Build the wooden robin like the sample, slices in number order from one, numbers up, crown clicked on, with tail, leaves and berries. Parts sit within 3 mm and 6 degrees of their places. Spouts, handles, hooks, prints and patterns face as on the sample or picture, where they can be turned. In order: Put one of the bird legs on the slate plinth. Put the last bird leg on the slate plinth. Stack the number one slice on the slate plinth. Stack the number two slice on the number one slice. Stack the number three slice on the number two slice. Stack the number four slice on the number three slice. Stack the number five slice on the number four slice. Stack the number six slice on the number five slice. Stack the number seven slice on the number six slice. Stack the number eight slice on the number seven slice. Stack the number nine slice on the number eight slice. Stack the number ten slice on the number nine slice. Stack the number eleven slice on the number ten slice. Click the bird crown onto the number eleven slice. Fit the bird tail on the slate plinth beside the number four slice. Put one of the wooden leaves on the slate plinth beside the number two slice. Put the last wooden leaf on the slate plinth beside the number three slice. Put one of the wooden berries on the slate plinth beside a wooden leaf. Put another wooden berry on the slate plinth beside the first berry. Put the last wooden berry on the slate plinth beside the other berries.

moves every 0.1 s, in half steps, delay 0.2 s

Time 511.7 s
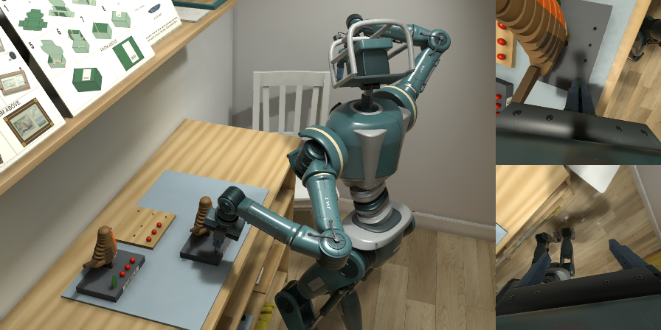C532 R597702723501600500569500573110e670661717 L478766560478594527593528476003e556729512

L502502497e506480494
L502502494e505480496
L502502494495500497500e496474492
L501500496490502493500e478464490
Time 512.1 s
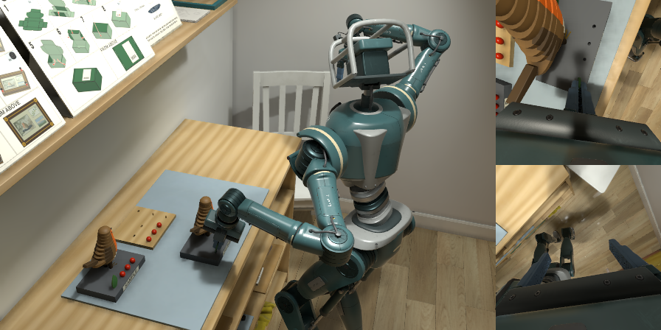C532 R597702723501600500569500573110e670661717 L479767559478594527593529476003e557724511

L497502498480502487500
L494502501470502480500
L492506504465502477500
L491508506468502476500e402472507
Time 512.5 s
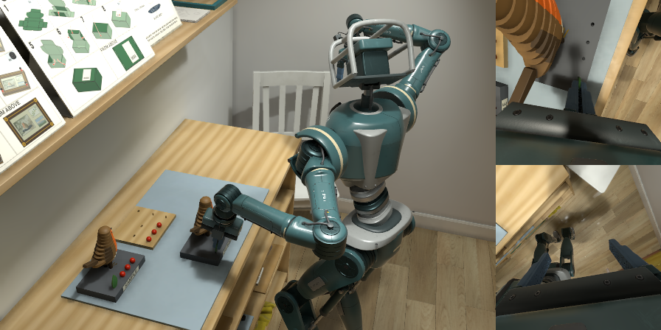C532 R597702723501600499569500573110e670661717 L478767560487598516594517472003e547716509

L495510504480500487500
L496512502492500494500
hold
L498506499
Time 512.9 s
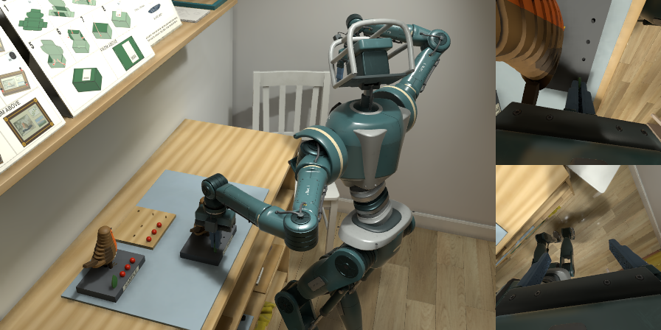C532 R597702723500600500569500573110e670661717 L477769561499600501595502469003e533712510

hold
hold
L498512499
L498520499
L498520499
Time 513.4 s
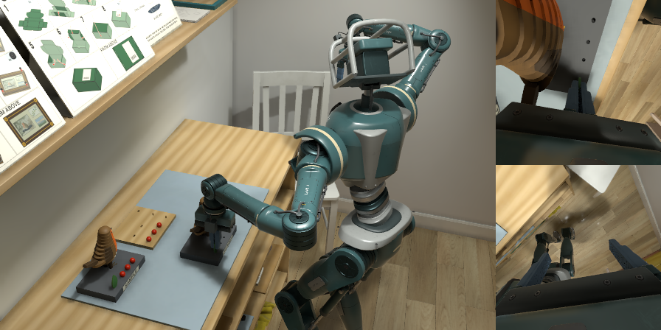C532 R597702723500600500569500573110e670661717 L477769561499600501595501469003e533712510

L498522499
L498524499500500500500
L498522499
L498512499
L498504499
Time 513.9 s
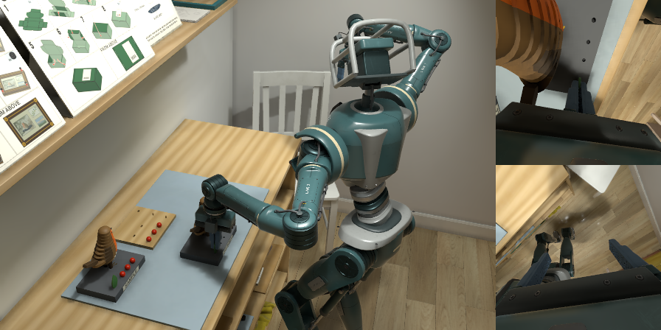C532 R598702723500600499569500573110e670661717 L477769561498600501595502469003e533711510

L498502499
hold
hold
L498502499500500500510
hold
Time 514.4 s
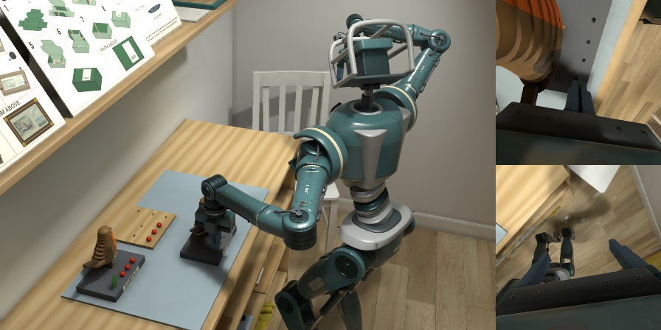C532 R597702723501600500569500573110e670661717 L477769561499600501595502469003e533711510

L500500500
hold
hold
hold
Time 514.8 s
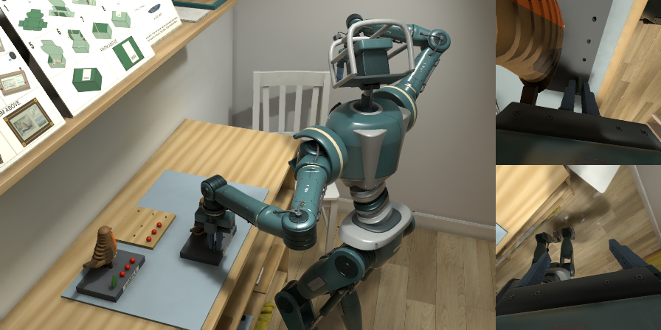C532 R597701723501600500569500573110e670661717 L477769561499600501595501469013e533711510

L500478500500500500512
L499452502500502500500e500508500
L494426501497514501500e493508500
L487410501496528502500e478484504
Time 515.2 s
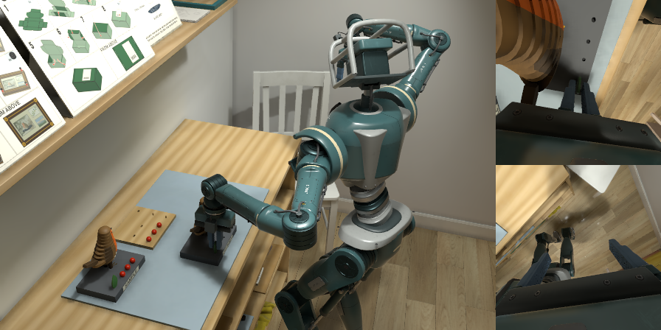C532 R597701723501600500569500573110e670661717 L477766561499600501595502469020e533712510

L475408505493544503500e465458506
Re502500501 L460418509492556504500e455444511
L438442517491562506500e441454521
L421468522491562506500
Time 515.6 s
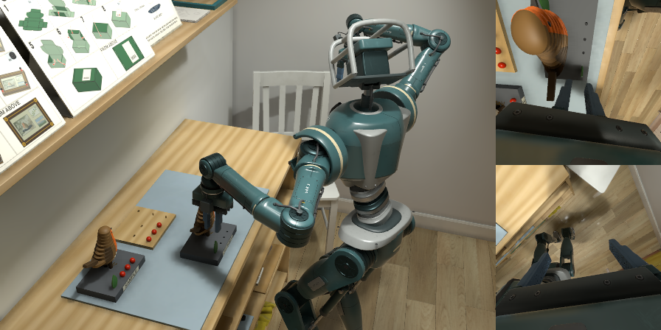C532 R597701723501600500569500573110e670661717 L473747562496600498585502447025e527705512

L411496522493562507500
L408518523494564508500
L412534523495564511500
L416544526497562512500
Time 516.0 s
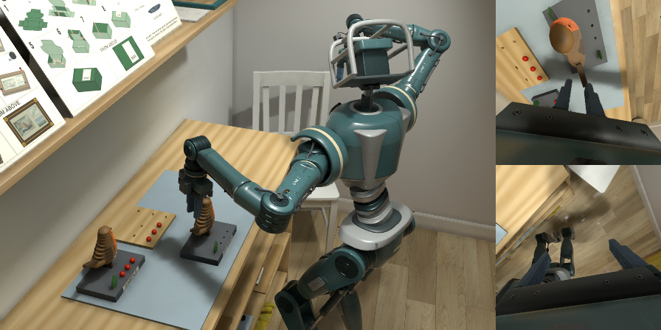C532 R597702723501600500569500573110e670661717 L456742566489599495552502414025e513702517

L420552523499562512500
L422558523499562512500
L426562521499562512500
L433564521502558511500
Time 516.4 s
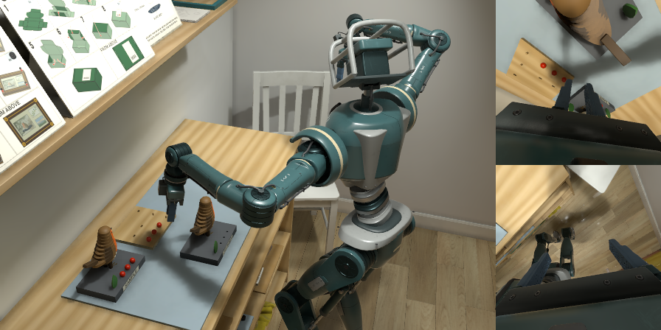C532 R597702723501600500569500573110e670661717 L441750571481598499513502401025e506702521

L446562517502542508500
L460554514501524506500
L476542508501510503500
L490530501
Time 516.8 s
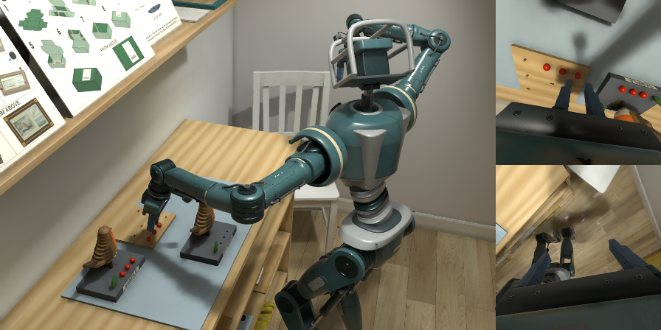C532 R597702723501600500569500573110e670662717 L426763575476597508474502404025e500704526

L498514499
L500504500
hold
hold
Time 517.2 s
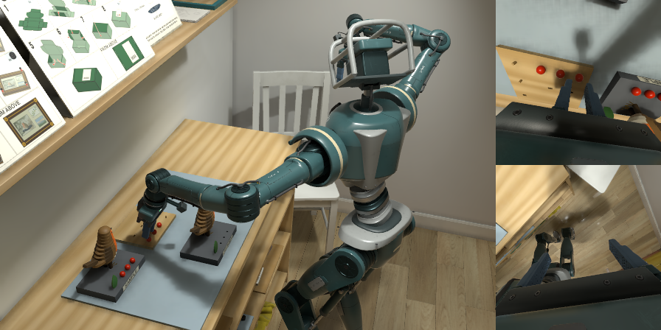C532 R597702723501600500569500573110e670662717 L423769576475596510469501405025e497705528

hold
L500516500499500502500
L500532500
L500532500
L500524500
